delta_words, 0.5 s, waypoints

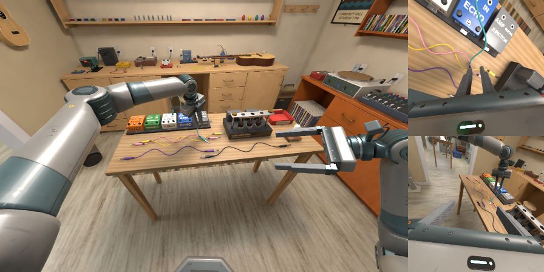R 256 342 316, -83 42 36, 34 -13 93, 128. L -28 472 633, 17 96 20, 63 -27 73, 24. Camera 580, 0 67 75, 100 0 0

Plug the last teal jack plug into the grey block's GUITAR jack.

R right 0 tipaway 0 L right 9 down 19 near 12 tipnear 23 cw 2 tipright 4
